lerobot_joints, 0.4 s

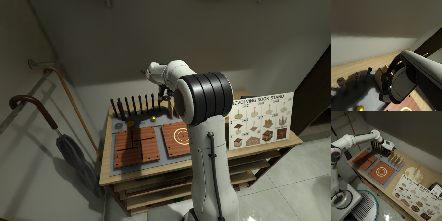R joints -7 24 90 -55 54 72, 753 -9 1000, 11 8 -99, 59 -81 0, 25, tips 23 34 156, 24 97 156, 9 63 94, -14 59 84, -30 58 76. Torso joints 495. Base. Camera 25 139 1568, 72 -14 -67, -19 -98 0
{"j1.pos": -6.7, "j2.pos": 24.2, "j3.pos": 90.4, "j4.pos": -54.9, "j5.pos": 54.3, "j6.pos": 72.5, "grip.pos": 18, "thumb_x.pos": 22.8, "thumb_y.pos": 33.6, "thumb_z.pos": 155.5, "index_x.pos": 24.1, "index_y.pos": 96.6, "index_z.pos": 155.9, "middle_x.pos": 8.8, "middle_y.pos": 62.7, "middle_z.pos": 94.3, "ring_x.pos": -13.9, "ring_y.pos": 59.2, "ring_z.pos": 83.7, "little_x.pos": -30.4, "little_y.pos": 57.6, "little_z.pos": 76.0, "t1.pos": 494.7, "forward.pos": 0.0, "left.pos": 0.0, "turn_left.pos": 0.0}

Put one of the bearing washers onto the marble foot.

{"j1.pos": -6.7, "j2.pos": 24.1, "j3.pos": 90.6, "j4.pos": -55.0, "j5.pos": 54.3, "j6.pos": 72.5, "grip.pos": 8, "thumb_x.pos": 23.1, "thumb_y.pos": 37.8, "thumb_z.pos": 154.5, "index_x.pos": 24.8, "index_y.pos": 92.9, "index_z.pos": 154.4, "middle_x.pos": 8.9, "middle_y.pos": 62.7, "middle_z.pos": 94.4, "ring_x.pos": -14.0, "ring_y.pos": 59.3, "ring_z.pos": 83.6, "little_x.pos": -30.2, "little_y.pos": 58.1, "little_z.pos": 75.3, "t1.pos": 494.7, "forward.pos": 12.6, "left.pos": -29.0, "turn_left.pos": 1.6}
